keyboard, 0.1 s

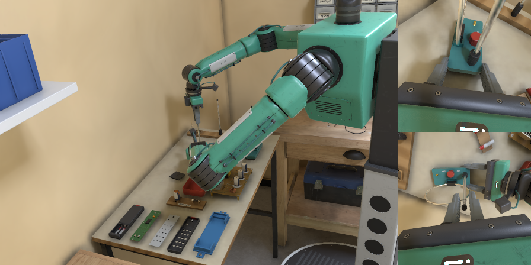R -83 693 1501, -1 100 1, 21 1 -98, 17. L -92 866 1489, -6 57 82, 100 0 7, 58. Base. Camera 887, -5 45 89, 99 11 0

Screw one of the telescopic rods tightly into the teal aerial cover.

R> d1 e12 x17 L> x6
